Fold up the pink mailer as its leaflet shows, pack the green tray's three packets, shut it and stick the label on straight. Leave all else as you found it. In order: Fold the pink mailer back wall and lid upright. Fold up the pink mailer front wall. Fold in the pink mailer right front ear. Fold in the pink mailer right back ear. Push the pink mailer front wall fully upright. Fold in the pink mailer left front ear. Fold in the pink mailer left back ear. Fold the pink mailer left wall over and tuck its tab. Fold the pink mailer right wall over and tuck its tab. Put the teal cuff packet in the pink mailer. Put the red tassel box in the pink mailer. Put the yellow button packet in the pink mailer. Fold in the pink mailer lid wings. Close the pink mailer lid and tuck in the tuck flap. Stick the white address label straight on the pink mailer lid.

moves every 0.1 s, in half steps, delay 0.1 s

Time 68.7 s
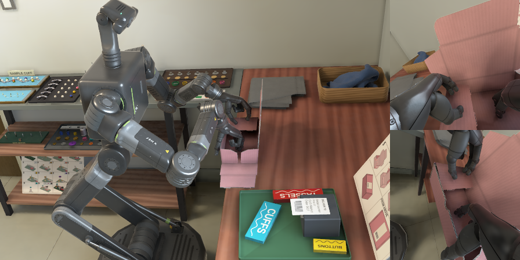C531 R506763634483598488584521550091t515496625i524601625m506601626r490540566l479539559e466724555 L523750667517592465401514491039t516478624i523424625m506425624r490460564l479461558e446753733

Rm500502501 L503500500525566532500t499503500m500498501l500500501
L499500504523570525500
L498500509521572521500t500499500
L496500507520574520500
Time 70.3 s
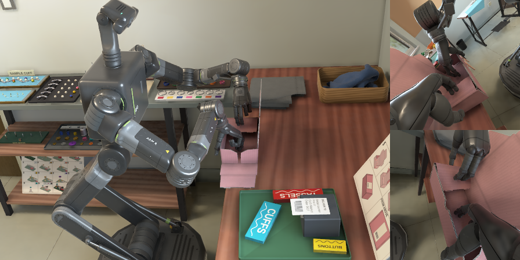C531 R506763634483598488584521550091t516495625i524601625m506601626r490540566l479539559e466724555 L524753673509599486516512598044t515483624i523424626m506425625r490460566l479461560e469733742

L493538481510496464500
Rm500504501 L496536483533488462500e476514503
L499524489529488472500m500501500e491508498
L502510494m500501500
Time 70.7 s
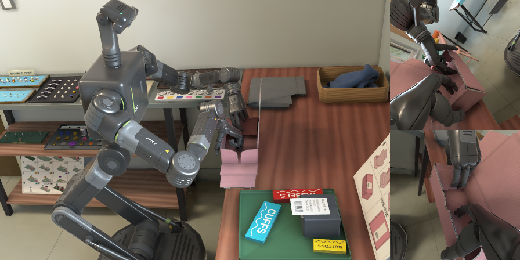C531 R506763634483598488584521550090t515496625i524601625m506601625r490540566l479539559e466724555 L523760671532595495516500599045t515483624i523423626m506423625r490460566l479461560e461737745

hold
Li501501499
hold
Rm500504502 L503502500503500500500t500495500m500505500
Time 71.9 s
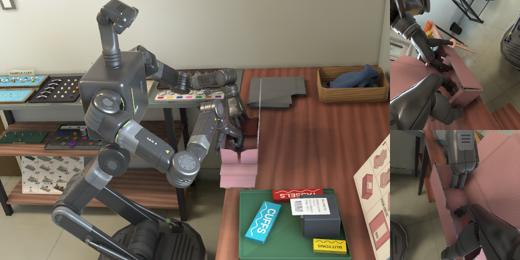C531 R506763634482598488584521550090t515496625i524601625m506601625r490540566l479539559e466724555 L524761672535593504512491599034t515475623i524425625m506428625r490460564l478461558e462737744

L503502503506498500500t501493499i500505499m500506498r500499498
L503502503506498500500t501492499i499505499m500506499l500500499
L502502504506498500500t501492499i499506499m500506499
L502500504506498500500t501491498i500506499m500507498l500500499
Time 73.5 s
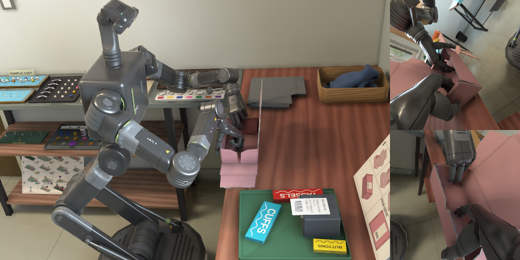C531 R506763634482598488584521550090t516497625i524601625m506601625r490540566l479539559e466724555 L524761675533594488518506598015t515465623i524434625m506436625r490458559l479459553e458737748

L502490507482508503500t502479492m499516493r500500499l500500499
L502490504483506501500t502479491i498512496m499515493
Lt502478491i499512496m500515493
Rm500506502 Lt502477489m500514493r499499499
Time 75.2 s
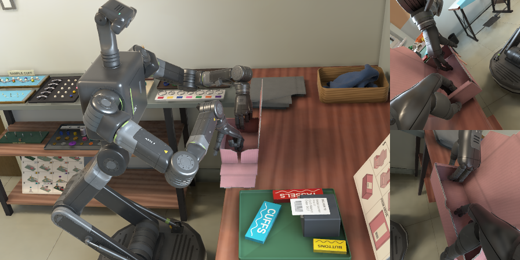C531 R505763634482598488584521550095t515492624i524601625m506604625r490540566l479539559e466724555 L524761674505600504516495599005t515465624i523444624m506445623r490457554l478458550e472733739

Rm500502502
Rt499500500
R497522495t499495499i500505499m500507502 L505530504t501491498i500501500m500502499r500500501
R497508495t499495498m500508502e507490504 L503520505497498510500t500499500i500501500m500501500r500500501
R498488496494504513500t500495498m500509501 L505508507494498510500t500501500i500499500m500499500r500500501
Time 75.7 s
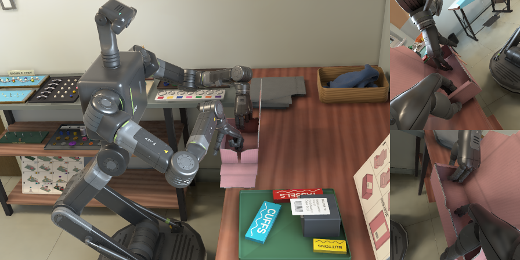C531 R505763634482598488584522550096t515491624i524603625m506603625r490540566l479539559e466724555 L524761674505600505516495599006t515465624i523444623m506445623r490457554l478458550e472733739

R502464501494512510500t500498500 L505498507492498509500t500501500i500498500m500498500r500500501
R505442510498520506500m499505499 L500492506t500501499i500497500m500497500
R504428514499524502500m500497499 L496488502496500505500t500502499i500497500m500497500
R502426510499524502500m500495499 L494486498t500508500i500490501m500490501r500501502l500501501
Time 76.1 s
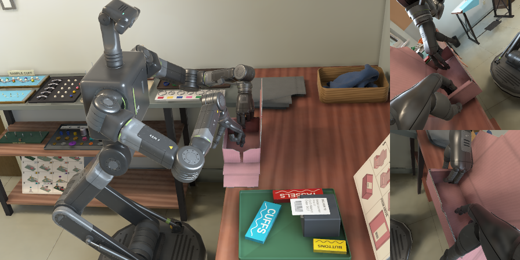C531 R507755635477596488587526541096t515486622i524606624m506612626r490540566l479539559e470720557 L525761675501600501516499599010t515468624i523442623m506442624r491457554l478458551e472733740

R503426505500524500500t500501500m500495499 L495486496t500513501i501484502m500484502r500502506l501502505
R499440486504520495500 L497480497t500515501i501481502m500482502l501501504
R491466452508514488500 L497462497t500511500i501488501m500488500r499502507l501502504
R483492425512508484500 L497440497m500494500l500501504
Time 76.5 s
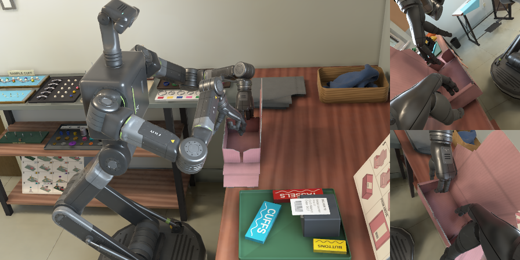C531 R507742634477597492593524528096t515487622i524606624m506606625r490540566l479539559e474715560 L525757675500600500516500599043t515482625i524424625m506425626r491459560l478460555e472732740

R478504412514502481500 L498424496r500501505l500501504
R478508412513500479500e424512398 L496430486500490500500m500499500r500500502
R477512414511500481500e416508401 L496452465500470500500r500500502
R478512415511502481500e405504402 L494478445502454501500
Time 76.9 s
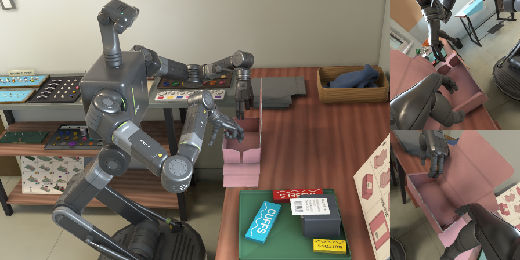C531 R503743618491600501596508527096t515488623i524606624m506606625r490540566l479539559e462718542 L525743673500600500511500599050t515486624i524421625m506421625r490460565l478461559e476728740

R478512415514502481500 L493498431502444501500
R479510414513500479500 L492508427500440500500
R477512414511500481500 L492512427500440500500
R483514428511504478500 L493524441500450500500
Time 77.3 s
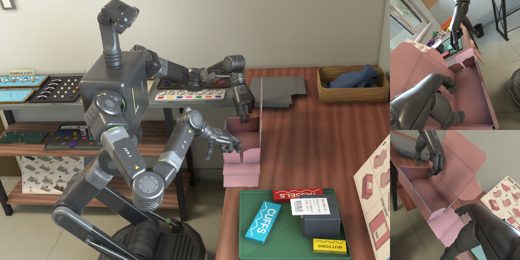C531 R500745603503600509596494527096t515488623i524606624m506606625r490540566l479539559e440718523 L524743662500600501478499597050t515486624i524421625m506421625r490460566l478461559e477731736

R492518454511510472500 L496554468500472500500
R500522479509516468500 L499580492
R503522490509518468500 L500592503
R505522491510518467500 L499582504e462532501
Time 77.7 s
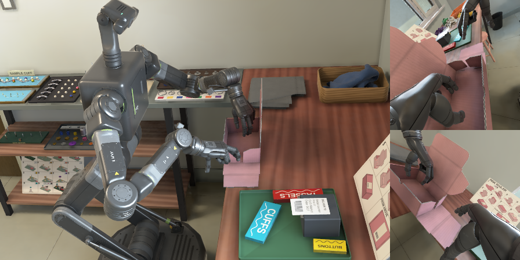C531 R499749592525595516594472518096t515488623i524606624m506606625r490540566l479539559e421717514 L523755653499600501456499590050t515486624i524421625m506421625r490460566l478461559e474737732

R505524488509518465500 L499564502
R505524488507518467500 L500544500
R505524488507518467500 L500536500
R505520491506514471500 L497530503
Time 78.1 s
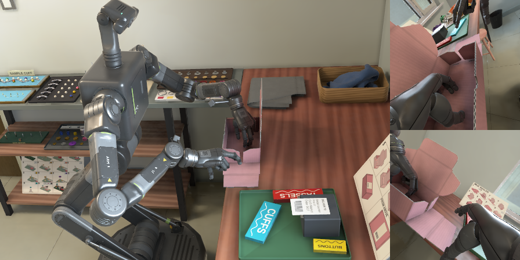C531 R501753590548586517587450504096t515488623i524606624m506606625r490540566l479539559e410724516 L523766653500600500456500590049t515486624i524422625m506422625r490460566l478461559e468741732

R504512495503508484500e477522512
Re497506503 L499530504i500498501m500498501
R506500500 Li500498501
Lt501499501i500497501
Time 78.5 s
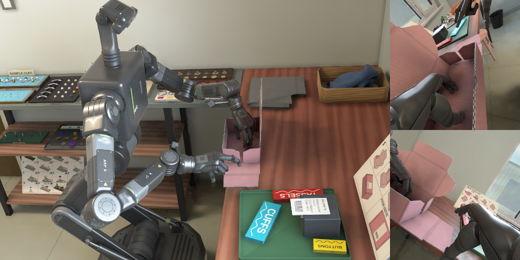C531 R501755589558580516581442499096t515488623i524606624m506606625r490540566l479539559e404729519 L523766653500600500456500590049t514487624i524423625m506422625r490460566l478461559e468742732

Rt500506502i500495501m500497500 L498530506m500497501
R502502501t500511502i500489501m500491500 L496530507i500496501
R502506501500500500500t500514502i500486501m500487501 L495530509i500495500
R508532499500498500500i500488500m500487500
R520558499500496500500i500488500m500488500 Lm500498500
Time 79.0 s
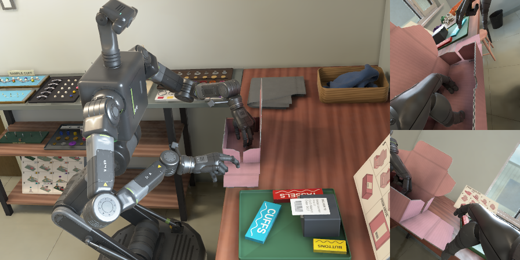C531 R501756589558580516581442499084t514497624i523595625m506598625r490540566l479539559e404730520 L523766653500600500456500590049t515485624i524422626m506421625r490460566l478461559e467742732

R533554499500496500500t500502498i500488500m500488500
R541528498t500502498i500489500m500488500
R533486499t500507499i500495500m500495500e528494495 Lt502501501m500499501
R519450503502500501500t500506500i500497500m500495500 Lt502502501
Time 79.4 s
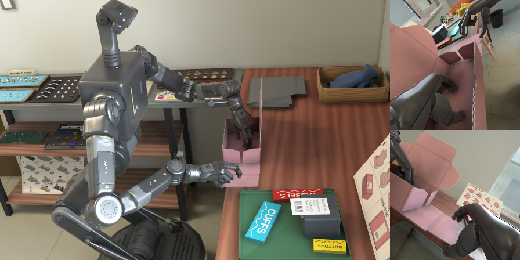C531 R506765588557580518581442501062t515504625i523580625m506582625r490540566l479539559e405734523 L523766654500600501456500590049t515484624i524421625m506420625r490460566l478461559e468742732

R519424508505500504500t500508500i500497499m500497499
R527416518509498505500t501520499i499491499m500491498r500500498l500500498
R528416535512496508500t502532495i499485497m500487496r500500497 Lt502503500
R522418551512494510500t502535493i499485497m500486496r500500497l501500497 Lm500500501
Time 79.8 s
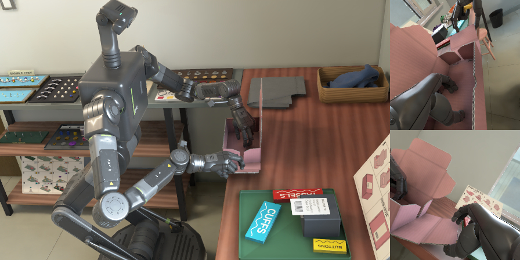C531 R510753590556580520582443499049t516510624i523574625m506575624r490540565l479539559e412729520 L523766654501600501456500590049t515484625i523420625m506420625r490460566l478461559e468742732

R518426568511492512500t500500501i501508501m500503501r500500502l500500502e581492517 Lt501504500
R515438581507492514500t501490502m499506503r500500502l500500502 Lt501504501m501500501
R514450591502494510500t500480503i501513502m500509503 Lt501505501i501499501
R510466593498496509500t501487501i500504501r500500501l500500501 Li501500501m501500501
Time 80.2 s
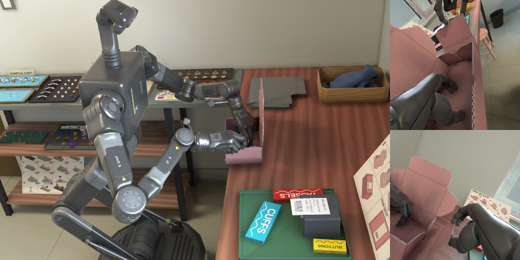C531 R513738602549582529586449499035t514524624i523573625m506574625r490540565l479539559e427728523 L523766653501600500456500590049t515484624i523419625m506420625r490460566l478461559e467742732

R510484590495500509500
R507502580492504512500t502496500e577522579 Lt501506500
R509520566493506515500t502499500e564518573 Lm501500500
R510530553493508518500t502500500e550514564 Lt500506500i501500500
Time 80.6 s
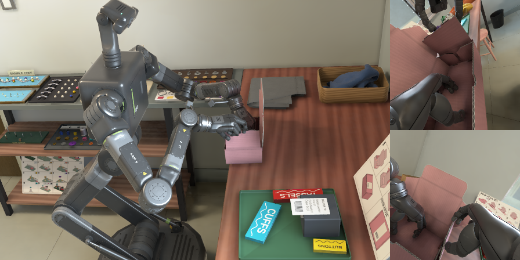C531 R515734620543586526589455501050t514512625i523577626m506577625r490540566l478539560e445734538 L523766653501600500456501590049t516484624i524419626m506420626r490460566l478461559e467742732

R509538542492508519500t503501500 Lt500506501i500501500
R509542532492506522500t503502500 Lt500507501
R511544520493502526500t504502500
R512544513495500530500t504502501
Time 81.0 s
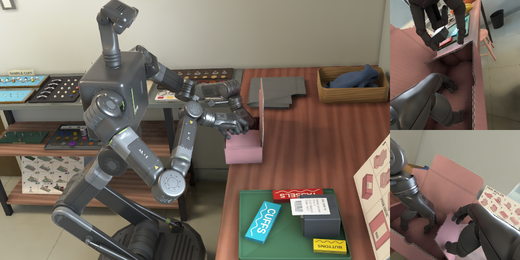C531 R516741628532593519594467499048t514514624i523577626m506577625r490540566l478539560e454736550 L523766653501600500456501590049t515484624i524420626m507420625r490460566l478461559e467742732

R513538500493486539500t503502501 Li501501500m500500501
R512530492491468547500t502502500 Lt500508501i501502500
R510514482489454549500 Lm499500500
R506504481491444547500t499501500
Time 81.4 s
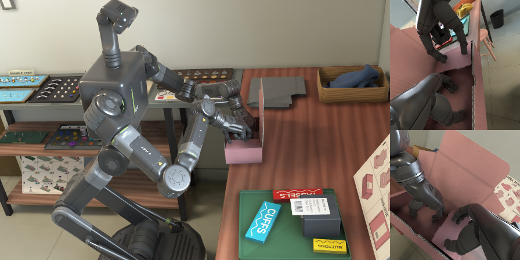C531 R517749629505599516599494510045t518517625i523577626m506577625r490540566l478539560e458733552 L523766653501600500456501590049t515484624i524420626m507420625r490460566l478461559e467742732

R502500483488436535500t498500500 Lt500509500
R500502484486430519500t497500500m499498500 Lt500509501
R498504487485426505500m499497500
R498506490487426497500 Lt500509501i500502500
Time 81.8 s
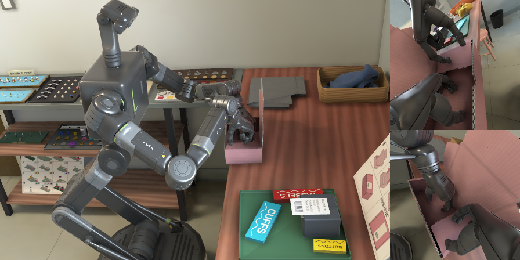C531 R516749626476597503585519550045t516517625i523577626m507579625r490540566l478539560e465724551 L523766653501600500456500590049t515485624i524420625m506421625r490460566l478461559e468742732

R497508492491426489500m499496500
R498510490495424485500 Lt500510500
R499512489505428478500
R502516486521434473500m501499501 Lt500510500
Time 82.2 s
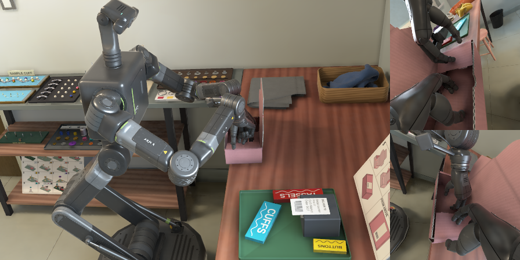C531 R516749624483598488556520581044t515518625i523577626m506576625r490540566l478539560e467720551 L523766653500600500456500590049t515485625i524420625m506421625r490460566l478461559e468742732

R502520486537446469500
R500526487546460468500 Lt500510501
R500532497533476465500m501503501
R497538510510492464500 Lt500510501m501499501
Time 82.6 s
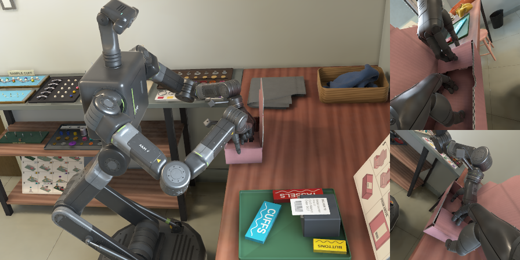C531 R518752622509599507515491598042t515517625i523577626m506573625r490540566l478539560e458726544 L523766653500600500456500590049t515485624i524421625m506421625r490460566l478461559e468742732

R494540519481502467500m500503501
R497540519458510475500m500502501 Lt500511500
R501524514465510483500i500499500
R502510504481506492500m500500499
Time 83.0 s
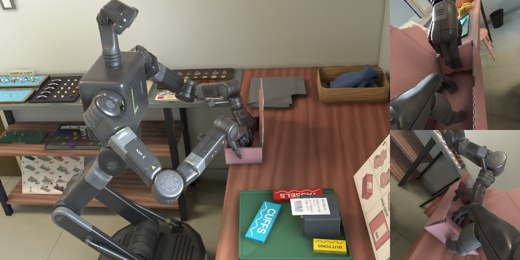C531 R518759624530595500512496599045t515517625i523577626m507577626r490540566l478539560e454731543 L523766653500600501456500590049t515485625i524421625m506421625r490460566l478461559e468742732

Ri501498499
Lm500499501
hold
R506502500499498502500t500506499i499500500m500496500 Lt500511500m500498501
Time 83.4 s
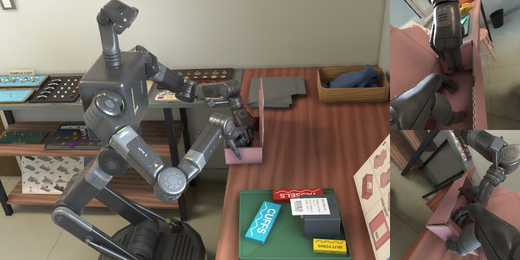C531 R518760624534594492515504599045t515517625i524577625m507576625r490540566l478539560e455730545 L523766653501600500456500590049t515485625i524421625m506421625r490460566l478461559e468742732

R511502496497494500500
R514502493496494502500t500501500m500496501
R511502494494496500500t500505499i500497500m499498499 Lt500512500
R505504494494500500500t500509499i500495500m499496499r500501498l501500498 Li500501499m501497500
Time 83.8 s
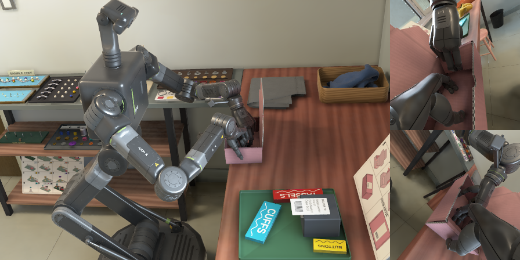C531 R519761623533594491512505599041t515520624i523578625m507574626r490540566l478539560e456729545 L523766653501600500456500590049t515485624i524421625m506421625r490460566l478461559e468742732

R501504496494502500500t500506499i500497500m500498499
R501502496494502500500t500505500i500496500m500497500r500500498
R501500498494502500500t501505499i500494499m500495499r500500498l500500499 Li500499501
R500502497494502500500l500500499
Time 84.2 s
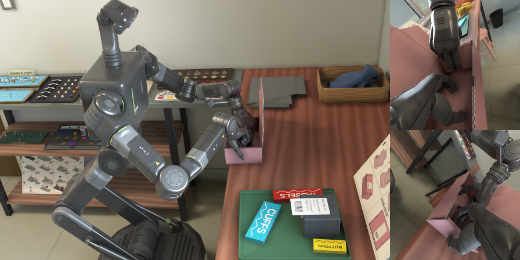C531 R520761622533594488512509599034t515525624i524576625m506573625r490541564l479539558e457729545 L523766653500600501456499590049t515485624i524422624m507420625r490460566l478461559e468742732

R500502497494502500500t500505499i499494499m500494499l500500499 Lm500499501
R500500497494502500500t500506499i499495500m500495499r500500499l500500499 Lm500499501
R501500496494502500500t501507499i499494500m500494499 Li500498500
R501500496494502500500t501508498i500494499m500494498r500501499l500501499 Li500497500
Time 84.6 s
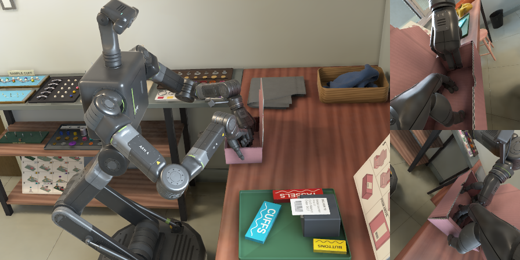C531 R520761621533593484513512598027t515528623i523572625m506569625r490540563l479539557e458728546 L523766653500600500456500590049t515485624i524422625m507420625r490460566l478461559e468742732

Rt501509498i500493498m500493498
R500500497t501509498i500493498m500492498r499501499l500500499 Li500497501m499499501
R501500496t501510498i499493499 Li500497501
R500500494503498500500t501511497i499492498m499490497r500500499 Lm499500501
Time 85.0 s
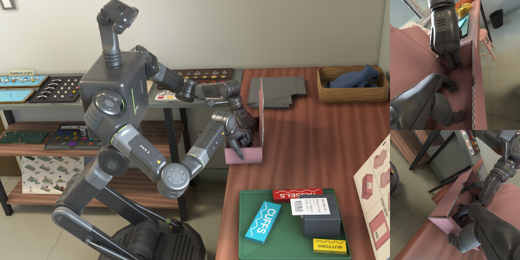C531 R520761621533593481514515598022t515532623i524569625m506568625r490541561l479540556e458728546 L523766653500600500456500590049t515485624i523422625m507420625r490460566l478461559e468742732

R500498494510496501500t501512496i499490498m499489496r500500499l501500499
R499496492516494500500t502514496i499489498m500488496 Lt500499500i500501500m500502500
R499496492518494500500m500488496r500500499 Lt501486499i500505499m500506499r500499498l501499499
R499494492520494499500t502515495i499488497m500487495 Lt502474497i500510499m500511498r500500497l501499497
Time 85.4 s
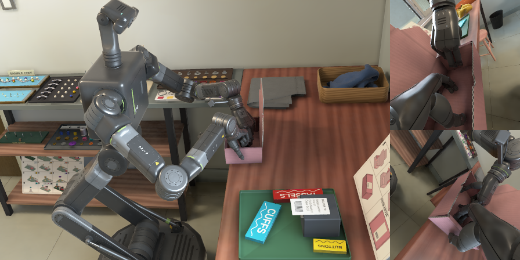C531 R519761620533594488512509599020t515533623i524569625m506567625r490541560l479540555e456729544 L523766653501600500456501590057t515492624i523421626m506419625r490460566l478461559e467742732

R499494492518494497500t502517494i499486496m499486494r500501499l500501499 Lt502465493i499516497m500515496r500500497
R499494492517494499500t502518494m499486495r500501499 Lt502470495i499514498m500509498r500500497l501500498
R499492492518494500500t502519493i498486496m499486494 Lt501488498i499509499m500501500r500500497l500500498
R499490492520494499500 Lt499523505i500496502m500488504r500500502l500501503
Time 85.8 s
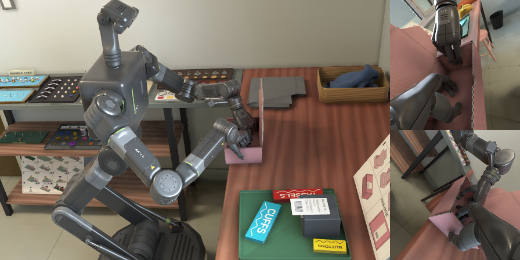C531 R519761620534594501507496600017t516535623i524568625m506566625r490542559l479541554e452730541 L523767653501600499456501590018t516463620i523425624m506433622r490460563l479460556e467742732

R498490493521492497500t502519492i498485495m500484493r500500499l500500499 Li500493502m500487503r500499504l500501503
R500490494515494497500t502520492i498486496m500485494 Lt499522503i500492502
R501490496510498498500t502521491i498487496m499486494r500500499 Lt498522502i501492501m500492501r500500502l500500502
Rt502521491i498488496m499486494r500500499 Lt498523502i501491501m500494501
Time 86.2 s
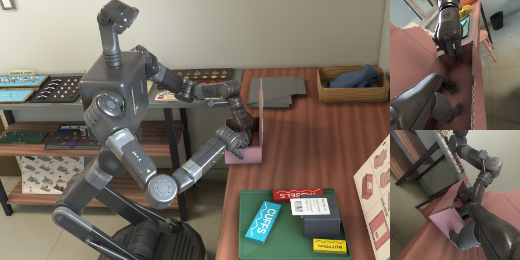C531 R519761619535593514503484599007t516539622i523561624m507560624r490542559l478541553e448732538 L523766653501600498456502590032t516471622i523425625m506424625r490459565l479461559e467742733

Rt502523490i499489496m499487494 Lt498523501m500495501
R502490501t502524489i499488496m499486494r499501499l500500499 Lt498522501i500490501m500496501
R502492501499500502500t502526488i498487496m498485493l500501499 Lt498520501
R505500504484504518500t501522490i498489496m498486493r500501498 Lt498517500i500492501m500497501
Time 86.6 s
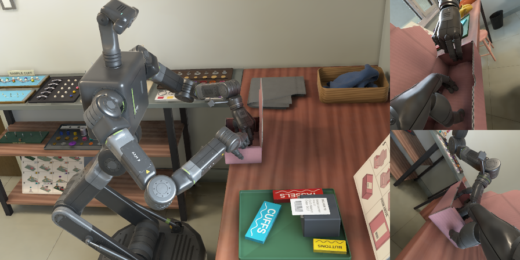C531 R519761619535592515503483598004t516540623i523559624m507558624r490542558l478541552e447732538 L523766653500600499456501590049t516485623i524422625m506420625r490460566l479461560e467742733

R509510508469510539500t501519492i499491497m499488494 Lt498513500
R512518508467508551500t501516493i500492497m500489495l500500499 Lt499509500
R513526503477504551500t501515494i499494498m500492497 Lt500501501m500499501
R510532501487502536500t501515495i499496499m500494498 Lt500499501i501496501
